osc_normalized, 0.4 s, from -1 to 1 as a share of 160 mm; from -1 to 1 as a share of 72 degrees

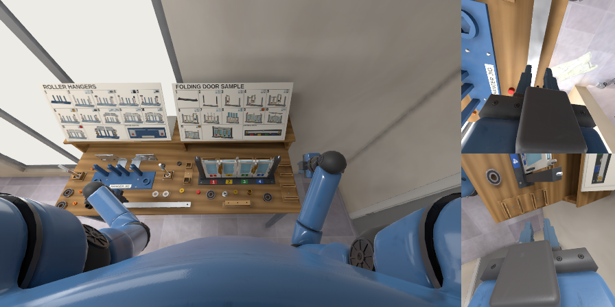R 438 -318 294, 39 0 -92, 92 1 39, 24. L 333 561 72, 0 0 -100, -100 -1 0, 27. Base. Head 0 58. Camera 99 -1 957, 53 0 -85, 0 -100 0

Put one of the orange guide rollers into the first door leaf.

[0.000, 0.000, 0.000, 0.000, 0.000, 0.000, 0.49, 0.000, 0.000, 0.000, 0.000, 0.000, 0.000, 0.42, 0.063, 0.666, 0.000, 0.000, 0.000]
